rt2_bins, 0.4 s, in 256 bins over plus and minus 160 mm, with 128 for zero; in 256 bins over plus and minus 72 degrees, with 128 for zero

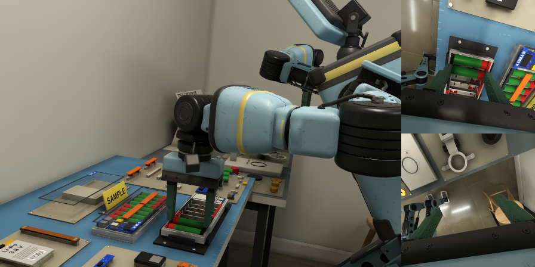R 305 -546 205, 0 0 -100, 0 -100 0, 110. L 357 508 42, 0 0 -100, 99 14 0, 64. Base. Camera 80 1151 341, 38 -91 -18, -91 -40 9

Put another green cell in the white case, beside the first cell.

0 128 128 128 128 128 128 0 128 128 125 128 128 128 118 128 128 128
